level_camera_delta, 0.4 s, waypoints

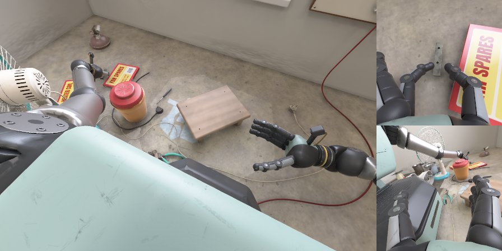R 203 428 177, -97 7 23, 24 25 94, 126, tips 0 -75 145, 23 74 147, 0 74 147, -23 74 147. L -533 684 753, -11 74 66, 99 16 -1, 20, tips 0 20 145, 23 -102 129, 0 -18 147, -23 -102 130. Camera 717, 0 87 49, 100 0 0

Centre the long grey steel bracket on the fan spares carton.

R500500500 L495500500500500500501t500501500i500499500m500499500r500500500
